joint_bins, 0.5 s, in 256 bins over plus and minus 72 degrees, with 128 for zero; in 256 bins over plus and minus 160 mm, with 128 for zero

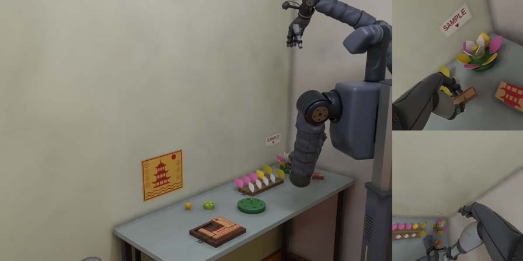R joints 144 -12 -88 50 -76 100 -117, 451 141 1380, 0 0 -100, 100 0 0, 96, tips 15 -12 123, 21 106 124, 4 106 125, -13 107 122, -28 104 102. L joints 16 0 -37 98 -26 -99 67, 502 74 764, 0 0 -100, -80 -59 0, 18, tips 15 -29 124, 24 -62 125, 6 -62 125, -10 -40 61, -21 -40 55. Torso joints 678. Base. Camera -1357 952 1509, 95 -19 -26, -20 -98 -2

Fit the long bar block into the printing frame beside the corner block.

128 128 128 128 128 128 128 255 128 128 128 128 128 128 128 128 128 128 128 128 128 128 128 118 149 144 166 141 116 111 9 128 128 128 128 128 128 128 128 128 128 127 126 127 128 125 128 128 128 128
